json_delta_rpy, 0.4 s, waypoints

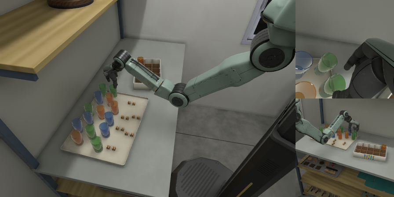R 760 200 114, 2 0 -100, 99 -13 2, 36, tips 19 18 149, 19 95 150, 8 52 89, -13 48 79. Base. Camera -2 673 817, 50 -52 -69, -72 -70 1

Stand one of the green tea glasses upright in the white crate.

{"arm": {"position": {"x": -0.1, "y": -1.1, "z": -23.3}, "rotation": {"roll": 0.1, "pitch": 0.0, "yaw": 0.1}, "thumb": {"thumb_x": 0.0, "thumb_y": 0.1, "thumb_z": 0.0}, "index": {"index_x": -0.1, "index_y": 0.5, "index_z": -0.1}, "middle": {"middle_x": -0.3, "middle_y": 0.2, "middle_z": -0.3}, "ring": {"ring_x": 0.0, "ring_y": -0.2, "ring_z": -0.1}}, "base": {"forward": -0.1, "left": 0.0, "turn_left": 0.0}}
